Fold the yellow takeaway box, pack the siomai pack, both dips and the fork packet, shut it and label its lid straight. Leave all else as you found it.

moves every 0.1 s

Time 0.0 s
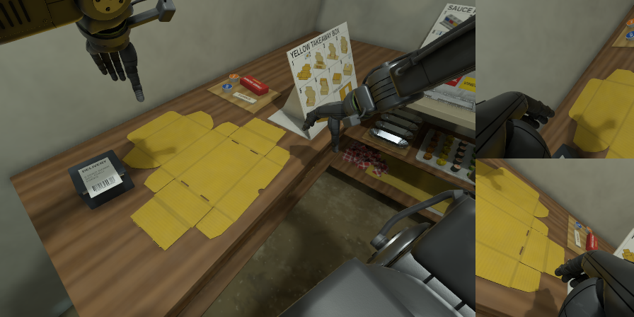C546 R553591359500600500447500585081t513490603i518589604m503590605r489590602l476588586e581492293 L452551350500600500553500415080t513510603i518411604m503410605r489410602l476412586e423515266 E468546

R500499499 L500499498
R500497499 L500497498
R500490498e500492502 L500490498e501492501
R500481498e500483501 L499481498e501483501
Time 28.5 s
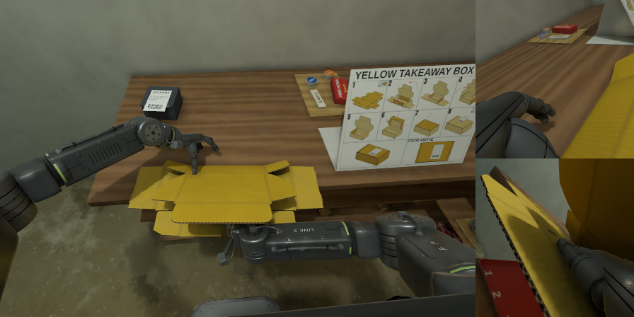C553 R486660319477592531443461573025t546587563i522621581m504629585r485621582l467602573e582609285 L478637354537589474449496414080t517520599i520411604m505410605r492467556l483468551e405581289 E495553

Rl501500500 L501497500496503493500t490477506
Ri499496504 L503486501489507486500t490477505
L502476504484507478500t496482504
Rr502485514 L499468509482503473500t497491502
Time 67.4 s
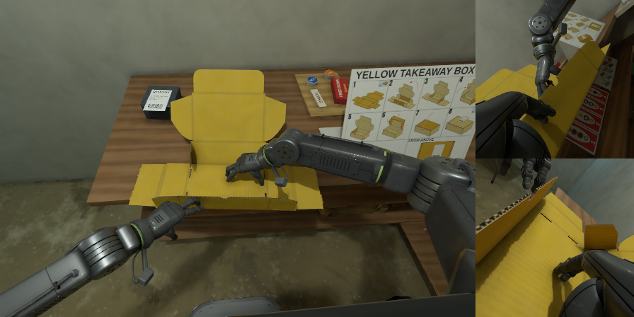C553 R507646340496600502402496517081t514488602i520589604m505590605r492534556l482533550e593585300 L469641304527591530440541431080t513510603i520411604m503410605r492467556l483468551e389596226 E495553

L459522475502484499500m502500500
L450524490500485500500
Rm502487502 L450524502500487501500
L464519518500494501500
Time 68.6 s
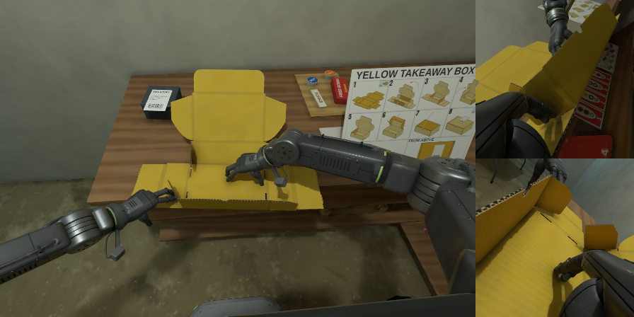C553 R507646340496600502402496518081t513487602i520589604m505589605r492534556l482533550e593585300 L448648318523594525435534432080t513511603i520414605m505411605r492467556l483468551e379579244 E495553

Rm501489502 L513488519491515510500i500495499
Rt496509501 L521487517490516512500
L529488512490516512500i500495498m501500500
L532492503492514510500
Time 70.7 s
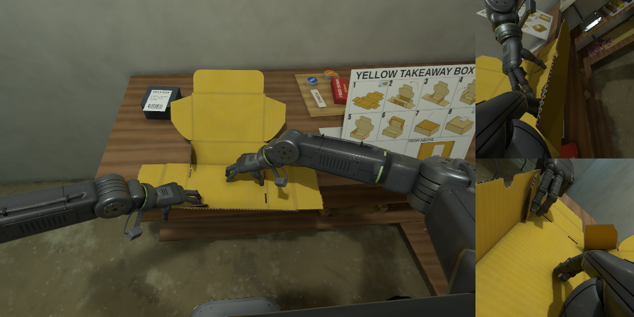C553 R507647340496600502402496517081t514488602i520589604m505590605r492534556l482533550e593585300 L464644315508600504413509451080t513511603i520410604m506410605r492467556l483468551e383573266 E495553

hold
Li501503501
Li501503501
hold
Li501504501
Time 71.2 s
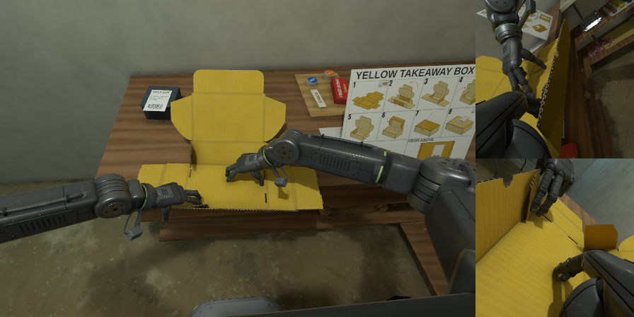C553 R507647340496600502402496517081t514488602i520589604m505590605r492534556l482533550e593585300 L464644315508600504413509451080t513511603i520410604m506410605r492467556l483468551e383573266 E495553

Li501505501
Li501506502
Li501507502
Li501508502
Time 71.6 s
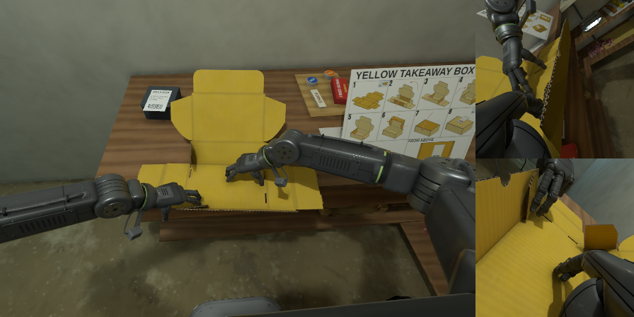C553 R507647340496600502402496517081t514488602i520589604m505590605r492534556l482533550e593585300 L464644315508600504413509451080t513511603i520413605m506410605r492467556l483468551e383573266 E495553

Li501508502
Li500508502
Li500509502
hold
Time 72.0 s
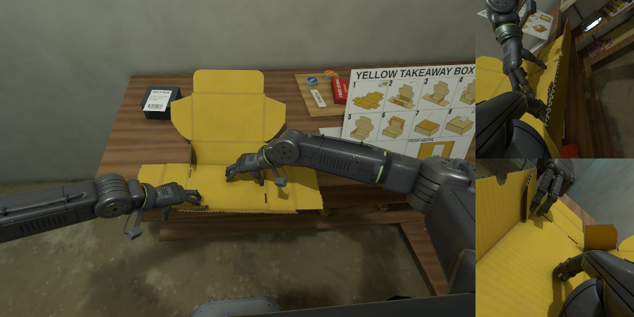C553 R507647340496600502402496517081t514488602i520589604m505590605r492534556l482533550e593585300 L464644315508600504413509451080t513511603i519417606m506410605r492467556l483468551e383573266 E495553

Li501508502
Li501508502
hold
Rm501489501 Li501507501
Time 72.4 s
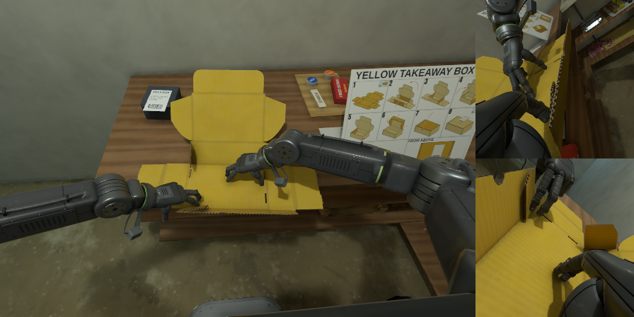C553 R507647340496600502402496517081t514488602i520589604m505590605r492534556l482533550e593585300 L464644315508600504413509451080t513511603i519418606m506410605r492467556l483468551e383573266 E495553

Li501506501
Li501505501
Li501504501
hold
Rm501490502 Li501504500
Rm501490503 Li501503500
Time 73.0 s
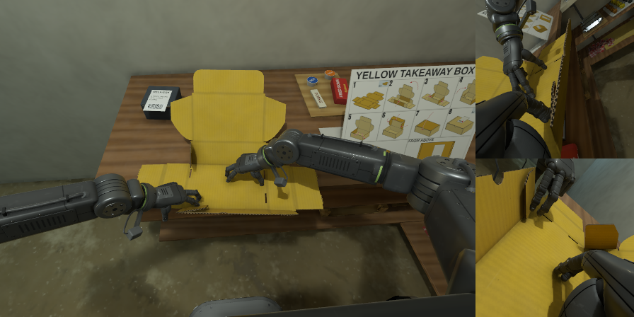C553 R507647340497600501402497517081t514488602i520589604m505590604r492534556l482533550e593585300 L464644315508600504413509451080t513511603i519418606m506410605r492467556l483468551e383573266 E495553

hold
Li501504501
Li501505501
hold
hold
Li501505501
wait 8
Li501506501
hold
hold
Li501505501
Rm500489502
hold
Li501506501
hold
hold
hold
Rm501490503
hold
hold
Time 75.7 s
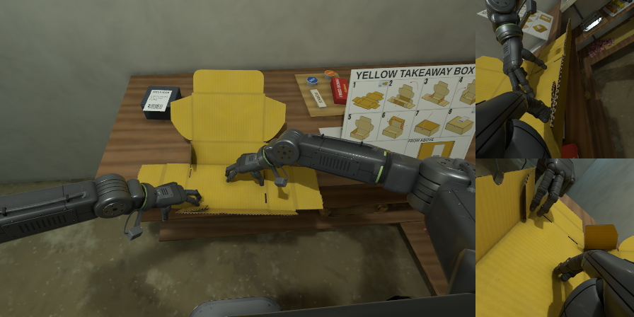C553 R507646340496600502402496517081t513488602i520589604m505590606r492534556l482533550e593585300 L464644315508600504413509451080t513511603i519419606m506410605r492467556l483468551e383573266 E495553

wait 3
Rm501490502
hold
hold
L499499506500501497500
Rm501490501 L497495517500500493500
L500492528500503492500i500505501
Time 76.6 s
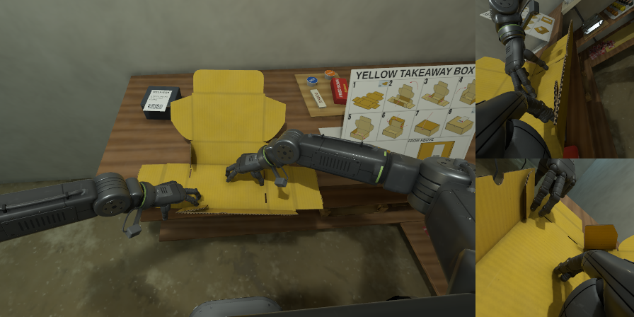C553 R507646340496600502402496517081t513488602i520589604m505590606r492534556l482533550e593585300 L464644316510599504413511452080t513511603i520421607m506410605r492467556l483468551e383572267 E495553

L506491534500507496500i500503501
Rm501490502 L515493536500513501500i500493499e520497535
L521494536500517506500i500488497
R503500497 L525495535500520508500i500488497
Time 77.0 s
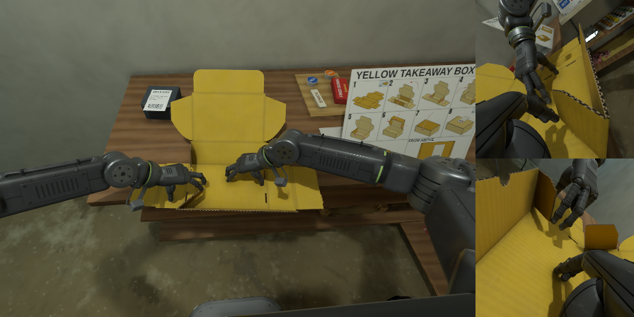C553 R507646340497600502402496517081t513488602i520589604m505590605r492534556l482533550e593585300 L467641329513599502408513463080t513511603i520418606m506410605r492467556l483468551e389570277 E495553

R504480496499500500500 L526495535500521510500
R504460495t497506501 L521495527500517508500i500497499
R504444495500501500500t501499501m500501500 L513496514
R511446492501503501500t502496500m499507499 L511504503i500499500
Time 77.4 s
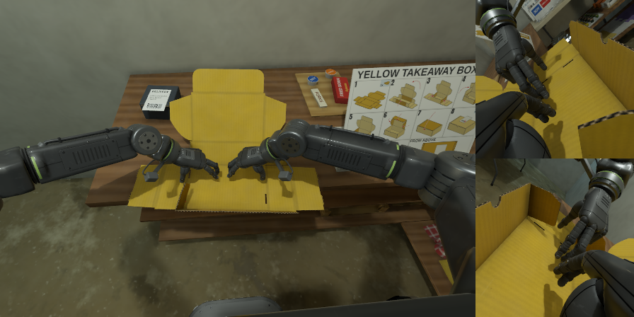C554 R508636337497600501402497518079t510494603i520589604m506581607r492534556l482533550e596580298 L474639338504600500401504484080t513511603i520412604m506410605r492467556l483468551e399571287 E495553

R522455492501507501500t503496500m499508498 L515516502
R538471492501512503500m499506499 L516522503501500500500
R553486493501517504500t501499500 L513521503
R563497492502520505500m500501500 L507517501
